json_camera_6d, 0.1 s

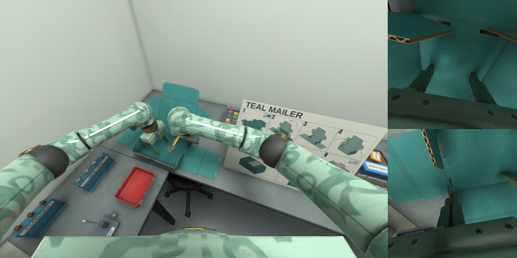R -20 56 617, 11 39 91, -93 -28 23, 3. L -154 82 649, 23 70 67, 41 -70 59, 72. Base. Head 0 50. Camera 566, 0 -64 -76
{"right": {"position": [-0.020, 0.056, 0.617], "rotation": [-0.347, 0.877, -0.333, -0.931, -0.281, 0.232], "gripper": 0.003}, "left": {"position": [-0.154, 0.082, 0.649], "rotation": [-0.883, -0.141, 0.448, 0.409, -0.698, 0.587], "gripper": 0.072}, "base": [0.000, 0.000, 0.000], "head": [0.000, 0.871]}

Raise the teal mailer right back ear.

{"right": {"position": [-0.028, 0.079, 0.619], "rotation": [-0.341, 0.869, -0.357, -0.934, -0.273, 0.229], "gripper": 0.004}, "left": {"position": [-0.155, 0.089, 0.657], "rotation": [-0.888, -0.132, 0.440, 0.398, -0.702, 0.591], "gripper": 0.072}, "base": [0.000, 0.000, 0.000], "head": [0.000, 0.871]}
